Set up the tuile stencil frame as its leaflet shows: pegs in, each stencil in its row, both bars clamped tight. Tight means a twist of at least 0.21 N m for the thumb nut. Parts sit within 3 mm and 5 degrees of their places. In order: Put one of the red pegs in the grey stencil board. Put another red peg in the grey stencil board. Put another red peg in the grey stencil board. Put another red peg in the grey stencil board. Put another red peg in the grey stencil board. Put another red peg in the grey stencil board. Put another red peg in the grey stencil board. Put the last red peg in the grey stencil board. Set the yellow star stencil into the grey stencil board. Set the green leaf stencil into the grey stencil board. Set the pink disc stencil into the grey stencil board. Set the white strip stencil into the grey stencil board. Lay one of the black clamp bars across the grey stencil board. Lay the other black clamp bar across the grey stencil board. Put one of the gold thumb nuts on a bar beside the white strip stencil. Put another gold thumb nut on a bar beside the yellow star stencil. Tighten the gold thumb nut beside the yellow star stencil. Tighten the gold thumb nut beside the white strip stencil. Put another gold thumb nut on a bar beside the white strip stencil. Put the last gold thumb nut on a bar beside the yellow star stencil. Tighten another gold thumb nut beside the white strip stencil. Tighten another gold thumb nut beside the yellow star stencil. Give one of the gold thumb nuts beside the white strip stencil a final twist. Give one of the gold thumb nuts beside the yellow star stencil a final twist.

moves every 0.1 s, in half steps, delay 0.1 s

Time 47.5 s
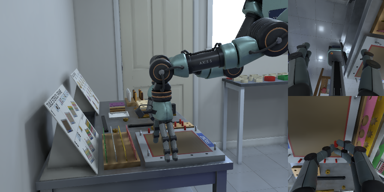C511 R512576530493600494404491475000t500491644i512509647m488502644e594525551 L511575449500600500477500597126t500575645i512426647m488426647e588495445

B518567481
B517564482
B515559483
B513552485
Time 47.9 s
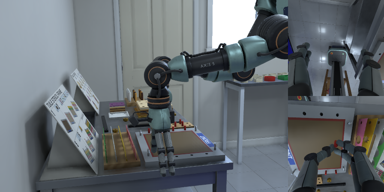C511 R513576509492600494402491481000t500490645i512509647m488501644e597525526 L508575429500600500482500598126t500575645i512426647m488426647e584494420

R504498504 B511544487
B509536490
B507525493
B504514496
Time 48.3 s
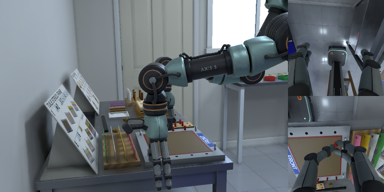C511 R514576495492600495402491484000t500490645i512509647m488501644e598525508 L505575414500600500486500599126t500575645i512426647m488426647e581495403

hold
hold
hold
hold
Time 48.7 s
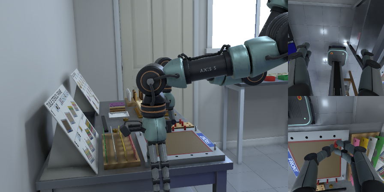C511 R513576492492600495401491485000t500490645i512509647m488501644e597525505 L504575412500600500487500599126t500575645i512426647m488426647e580495400

hold
hold
R500510494500500496500
R498526494498500492500
